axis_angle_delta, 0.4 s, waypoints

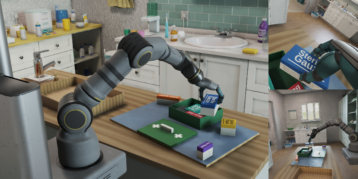R 605 -184 138, 32 8 -95, 26 -97 0, 52, tips 13 6 105, 17 71 106, 3 71 106. Base. Camera -587 -741 657, 74 58 -34, 61 -79 -3

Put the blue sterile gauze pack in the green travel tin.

position: 4.2 2.6 -0.9; rotation: -0.01 0.00 -1.00 22.6; gripper: 3.8; thumb: 0.0 0.4 0.0; index: 0.0 -0.3 0.0; middle: 0.0 -0.2 0.0
